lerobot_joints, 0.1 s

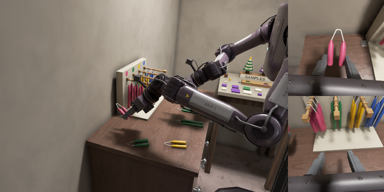R joints 52 22 -90 109 14 -86 -105, 507 43 128, 80 2 -60, 2 -100 1, 53. L joints 16 29 -15 95 -30 -60 -134, 637 261 80, 67 6 -74, -6 -99 -13, 40. Torso joints 790. Base. Camera 301 953 501, 33 -86 -40, -93 -37 3
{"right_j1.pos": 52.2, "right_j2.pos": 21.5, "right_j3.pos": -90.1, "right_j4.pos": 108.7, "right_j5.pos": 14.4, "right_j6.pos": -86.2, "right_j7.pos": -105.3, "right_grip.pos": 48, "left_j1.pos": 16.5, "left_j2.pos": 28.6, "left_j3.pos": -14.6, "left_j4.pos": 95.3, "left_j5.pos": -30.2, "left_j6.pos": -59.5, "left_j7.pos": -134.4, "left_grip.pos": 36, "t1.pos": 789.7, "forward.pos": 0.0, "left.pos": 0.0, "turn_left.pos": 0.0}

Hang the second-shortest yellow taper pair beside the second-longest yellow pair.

{"right_j1.pos": 33.0, "right_j2.pos": 23.2, "right_j3.pos": -68.1, "right_j4.pos": 114.2, "right_j5.pos": 7.7, "right_j6.pos": -88.7, "right_j7.pos": -119.2, "right_grip.pos": 48, "left_j1.pos": 12.7, "left_j2.pos": 37.0, "left_j3.pos": -27.7, "left_j4.pos": 102.5, "left_j5.pos": -6.9, "left_j6.pos": -52.8, "left_j7.pos": -137.2, "left_grip.pos": 1, "t1.pos": 789.7, "forward.pos": 0.0, "left.pos": 0.0, "turn_left.pos": 0.0}
